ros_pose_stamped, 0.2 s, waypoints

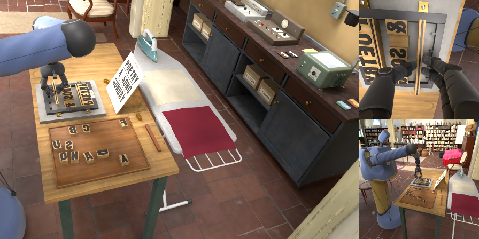R 542 150 941, 1 4 -100, -100 -2 -1, 8, tips 0 -16 176, 15 15 178, -15 15 178. Base. Camera 506 -1172 1917, 40 65 -64, 91 -38 18
pose: {position: {x: 0.5423, y: 0.1500, z: 0.9405}, orientation: {x: -0.715, y: 0.699, z: 0.009, w: 0.016}}
gripper: {position: 0.0080}
thumb: {thumb_x: 0.0000, thumb_y: -0.0159, thumb_z: 0.1765}
index: {index_x: 0.0152, index_y: 0.0148, index_z: 0.1779}
middle: {middle_x: -0.0152, middle_y: 0.0146, middle_z: 0.1777}
base: {forward: 0.0000, left: 0.0000, turn_left: 0.000}

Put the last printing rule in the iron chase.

pose: {position: {x: 0.5439, y: 0.1504, z: 0.9362}, orientation: {x: -0.717, y: 0.696, z: 0.023, w: 0.026}}
gripper: {position: 0.0000}
thumb: {thumb_x: 0.0000, thumb_y: -0.0056, thumb_z: 0.1726}
index: {index_x: 0.0152, index_y: 0.0077, index_z: 0.1749}
middle: {middle_x: -0.0152, middle_y: 0.0076, middle_z: 0.1750}
